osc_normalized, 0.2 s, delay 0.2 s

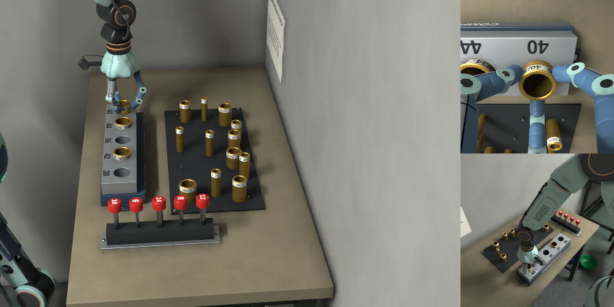R 281 294 77, 0 0 -100, 14 99 0, 35, tips 0 -25 147, 22 13 146, -22 13 147. Base. Camera 1002 -1280 1028, -22 81 -54, 96 27 1

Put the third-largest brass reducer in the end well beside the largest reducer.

[-0.002, 0.000, -0.002, 0.000, 0.000, 0.000, 0.72, 0.000, 0.000, 0.000, 0.000, 0.000, 0.000, -0.009, 0.003, 0.006, 0.000, 0.000, 0.000]
